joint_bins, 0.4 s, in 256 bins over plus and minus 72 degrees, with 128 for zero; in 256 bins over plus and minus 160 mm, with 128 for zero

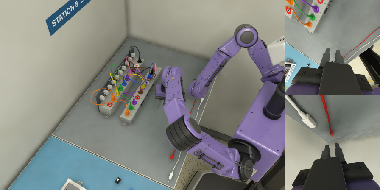R joints 135 3 33 119 -47 -101 13, 423 -237 65, 17 -80 -57, 98 21 0, 21. L joints 142 27 52 106 -33 -86 33, 480 117 182, 15 8 -98, -78 -61 -17, 21. Torso joints 700. Base. Camera 100 775 1149, 39 -52 -76, -80 -60 0

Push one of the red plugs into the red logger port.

128 128 128 128 128 128 128 56 133 133 124 138 130 122 128 56 127 128 128 128
